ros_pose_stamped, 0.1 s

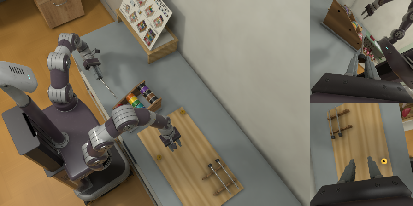R 431 -342 171, 15 -40 -90, -98 2 -17, 38. L 304 293 117, -4 -98 -20, -82 -8 57, 23. Base. Camera 86 -603 1548, 26 35 -90, 83 -55 2
right_pose: {position: {x: 0.4311, y: -0.3417, z: 0.1706}, orientation: {x: 0.669, y: -0.710, z: 0.202, w: 0.084}}
right_gripper: {position: 0.0379}
left_pose: {position: {x: 0.3036, y: 0.2931, z: 0.1169}, orientation: {x: 0.682, y: -0.368, z: 0.277, w: 0.568}}
left_gripper: {position: 0.0229}
base: {forward: 0.0000, left: 0.0000, turn_left: 0.000}

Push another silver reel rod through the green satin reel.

right_pose: {position: {x: 0.4587, y: -0.4031, z: 0.1542}, orientation: {x: 0.664, y: -0.715, z: 0.196, w: 0.093}}
left_pose: {position: {x: 0.3016, y: 0.3000, z: 0.0812}, orientation: {x: 0.684, y: -0.365, z: 0.274, w: 0.568}}
left_gripper: {position: 0.0000}
base: {forward: 0.0001, left: 0.0000, turn_left: 0.000}
